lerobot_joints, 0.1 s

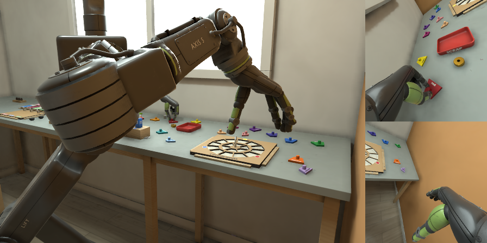R joints 138 98 -117 137 77 -80 41, 351 -347 223, 1 1 -100, 100 -1 1, 96, tips 15 -12 123, 21 106 124, 4 106 125, -13 107 122, -28 104 102. L joints 20 86 -43 58 137 -51 -71, 382 646 23, 0 -1 -100, -94 33 0, 1, tips 15 -35 125, 16 -59 126, 6 -44 75, -10 -40 66, -21 -39 60. Torso joints 389. Base. Camera 51 -859 372, 25 94 -23, 97 -25 0
{"right_j1.pos": 138.5, "right_j2.pos": 98.5, "right_j3.pos": -117.4, "right_j4.pos": 137.4, "right_j5.pos": 76.6, "right_j6.pos": -80.0, "right_j7.pos": 41.0, "right_grip.pos": 100, "right_thumb_x.pos": 15.0, "right_thumb_y.pos": -12.0, "right_thumb_z.pos": 123.1, "right_index_x.pos": 21.1, "right_index_y.pos": 105.6, "right_index_z.pos": 124.2, "right_middle_x.pos": 4.0, "right_middle_y.pos": 106.3, "right_middle_z.pos": 125.3, "right_ring_x.pos": -12.5, "right_ring_y.pos": 106.7, "right_ring_z.pos": 121.6, "right_little_x.pos": -28.1, "right_little_y.pos": 104.4, "right_little_z.pos": 102.2, "left_j1.pos": 20.0, "left_j2.pos": 86.2, "left_j3.pos": -42.6, "left_j4.pos": 57.9, "left_j5.pos": 137.3, "left_j6.pos": -50.7, "left_j7.pos": -71.0, "left_grip.pos": 1, "left_thumb_x.pos": 14.8, "left_thumb_y.pos": -35.2, "left_thumb_z.pos": 124.9, "left_index_x.pos": 15.6, "left_index_y.pos": -58.6, "left_index_z.pos": 126.1, "left_middle_x.pos": 6.4, "left_middle_y.pos": -43.5, "left_middle_z.pos": 74.6, "left_ring_x.pos": -9.9, "left_ring_y.pos": -40.0, "left_ring_z.pos": 66.0, "left_little_x.pos": -21.2, "left_little_y.pos": -39.1, "left_little_z.pos": 59.5, "t1.pos": 389.2, "forward.pos": 0.0, "left.pos": 0.0, "turn_left.pos": 0.0}

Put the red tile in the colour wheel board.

{"right_j1.pos": 138.5, "right_j2.pos": 98.5, "right_j3.pos": -117.3, "right_j4.pos": 137.4, "right_j5.pos": 76.6, "right_j6.pos": -80.0, "right_j7.pos": 41.1, "right_grip.pos": 100, "right_thumb_x.pos": 14.9, "right_thumb_y.pos": -12.0, "right_thumb_z.pos": 123.1, "right_index_x.pos": 21.1, "right_index_y.pos": 105.6, "right_index_z.pos": 124.3, "right_middle_x.pos": 3.9, "right_middle_y.pos": 106.3, "right_middle_z.pos": 125.3, "right_ring_x.pos": -12.6, "right_ring_y.pos": 106.7, "right_ring_z.pos": 121.6, "right_little_x.pos": -28.2, "right_little_y.pos": 104.3, "right_little_z.pos": 102.2, "left_j1.pos": 20.1, "left_j2.pos": 86.2, "left_j3.pos": -42.6, "left_j4.pos": 58.0, "left_j5.pos": 137.1, "left_j6.pos": -50.8, "left_j7.pos": -70.8, "left_grip.pos": 0, "left_thumb_x.pos": 15.8, "left_thumb_y.pos": -44.3, "left_thumb_z.pos": 121.4, "left_index_x.pos": 17.6, "left_index_y.pos": -49.8, "left_index_z.pos": 122.3, "left_middle_x.pos": 6.4, "left_middle_y.pos": -43.5, "left_middle_z.pos": 72.1, "left_ring_x.pos": -9.9, "left_ring_y.pos": -40.0, "left_ring_z.pos": 62.9, "left_little_x.pos": -20.5, "left_little_y.pos": -39.1, "left_little_z.pos": 57.5, "t1.pos": 389.1, "forward.pos": 0.0, "left.pos": 0.0, "turn_left.pos": 0.0}
